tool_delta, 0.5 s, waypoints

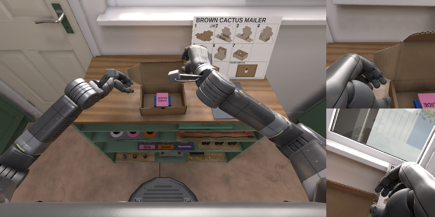R 78 362 441, -25 76 60, 13 -59 80, 23, tips 15 28 125, 21 66 126, 4 66 126, -12 67 121, -27 69 109. L -138 474 426, 58 78 24, 27 9 -96, 23, tips 15 -28 124, 21 -65 125, 4 -66 125, -12 -67 122, -28 -69 109. Base. Head 0 55. Camera 1400, 0 83 55, 100 0 0

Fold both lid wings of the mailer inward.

R388518553518531545499t500500500i500500500m500500500r500500500l500500500 L506440446537502491501t500500500i499498500m500500500r500500500l500501500 B500500500
